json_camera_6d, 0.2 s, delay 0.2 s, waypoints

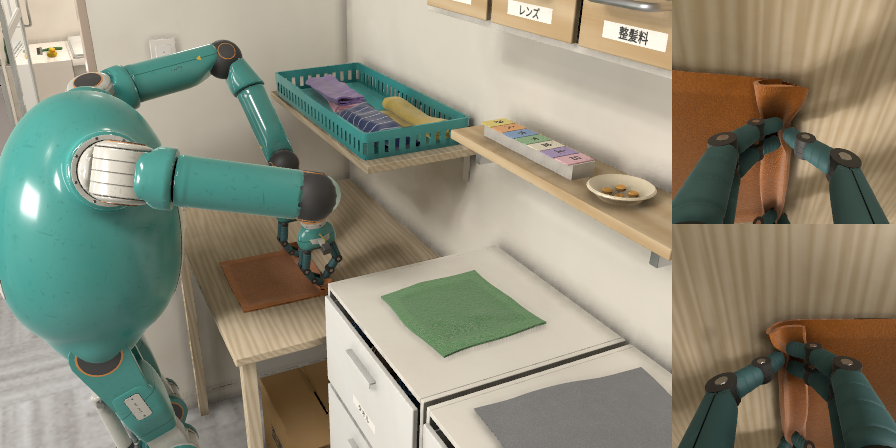R -32 124 1672, 12 86 50, -91 29 -28, 1, tips 0 -8 143, 12 10 145, -12 9 144. L -92 64 1801, 14 89 44, 91 -29 30, 1, tips 0 8 143, 12 -10 145, -12 -11 145. Base. Camera 868, -3 -90 -43
{"right": {"position": [-0.032, 0.124, 1.672], "rotation": [0.388, 0.419, -0.821, -0.914, 0.293, -0.282], "gripper": 0.001, "thumb": [0.000, -0.008, 0.143], "index": [0.012, 0.010, 0.145], "middle": [-0.012, 0.009, 0.144]}, "left": {"position": [-0.092, 0.064, 1.801], "rotation": [-0.395, -0.357, 0.847, 0.908, -0.294, 0.300], "gripper": 0.001, "thumb": [0.000, 0.008, 0.143], "index": [0.012, -0.010, 0.145], "middle": [-0.012, -0.011, 0.145]}, "base": [0.000, 0.000, 0.000]}

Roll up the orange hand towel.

{"right": {"position": [-0.025, 0.116, 1.672], "rotation": [0.394, 0.414, -0.821, -0.859, 0.484, -0.168], "gripper": 0.000, "thumb": [0.000, 0.001, 0.138], "index": [0.012, 0.004, 0.142], "middle": [-0.012, 0.002, 0.142]}, "left": {"position": [-0.085, 0.056, 1.801], "rotation": [-0.387, -0.362, 0.848, 0.856, -0.483, 0.184], "gripper": 0.000, "thumb": [0.000, -0.003, 0.138], "index": [0.012, 0.001, 0.141], "middle": [-0.012, -0.001, 0.141]}, "base": [0.001, 0.000, 0.000]}
